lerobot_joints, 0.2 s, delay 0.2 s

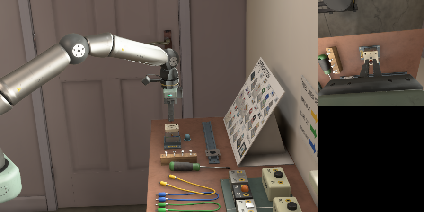R joints 2 60 -5 52 5 68 28, 734 -48 108, 0 1 -100, 57 82 1, 10. Torso joints 579. Base. Camera -308 -1557 845, 51 78 -35, 82 -56 -5
{"j1.pos": 2.0, "j2.pos": 59.8, "j3.pos": -4.8, "j4.pos": 51.9, "j5.pos": 4.8, "j6.pos": 68.4, "j7.pos": 28.4, "grip.pos": 9, "t1.pos": 579.3, "forward.pos": 0.0, "left.pos": 0.0, "turn_left.pos": 0.0}

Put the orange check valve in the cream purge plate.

{"j1.pos": 2.1, "j2.pos": 60.8, "j3.pos": -4.7, "j4.pos": 52.1, "j5.pos": 4.9, "j6.pos": 67.1, "j7.pos": 28.3, "grip.pos": 7, "t1.pos": 579.3, "forward.pos": 0.1, "left.pos": 0.0, "turn_left.pos": 0.0}
